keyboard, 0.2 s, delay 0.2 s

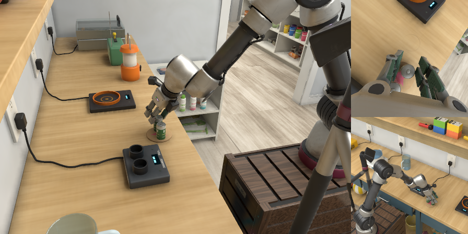R -52 524 872, -34 85 40, 76 0 65, 42. Camera 596, 2 52 85, 100 -4 0

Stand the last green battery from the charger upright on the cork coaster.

> d10 r31 s6
